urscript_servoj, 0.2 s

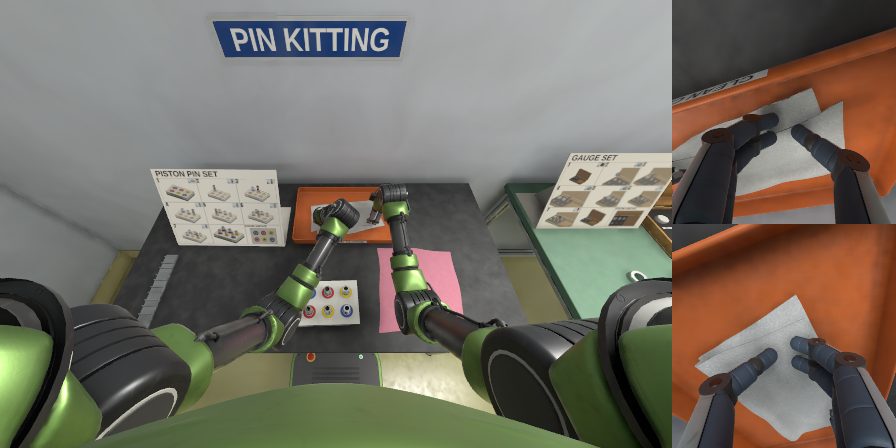R joints -5 16 89 -3 -66 -159, 629 -150 885, 0 19 -98, -98 21 4, 14, tips 0 -16 145, 12 15 147, -12 15 146. L joints -31 16 87 -45 -95 -84, 578 33 884, 25 -4 -97, 37 93 6, 14, tips 0 16 145, 12 -14 146, -12 -15 147. Torso joints 663. Base. Head 0 57. Camera 103 -1 1655, 54 0 -84, 0 -100 0
servoj([-0.0906, 0.2798, 1.5557, -0.0491, -1.1576, -2.7700]) # right
rq_move(227) # right
set_thumb([0.000, -0.016, 0.145]) # right
set_index([0.012, 0.015, 0.147]) # right
set_middle([-0.012, 0.015, 0.146]) # right
servoj([-0.5344, 0.2766, 1.5263, -0.7919, -1.6527, -1.4593]) # left
rq_move(227) # left
set_thumb([0.000, 0.016, 0.145]) # left
set_index([0.012, -0.014, 0.146]) # left
set_middle([-0.012, -0.015, 0.147]) # left
set_torso([0.663])
set_base([0.000, 0.000, 0.0000])
set_head([-0.0008, 1.0003])

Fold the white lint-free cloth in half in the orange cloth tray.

servoj([-0.0721, 0.2759, 1.5642, -0.0581, -1.1640, -2.7970]) # right
rq_move(226) # right
set_middle([-0.012, 0.015, 0.147]) # right
servoj([-0.5337, 0.2761, 1.5230, -0.7920, -1.6505, -1.4594]) # left
rq_move(226) # left
set_thumb([0.000, 0.016, 0.146]) # left
set_index([0.012, -0.015, 0.147]) # left
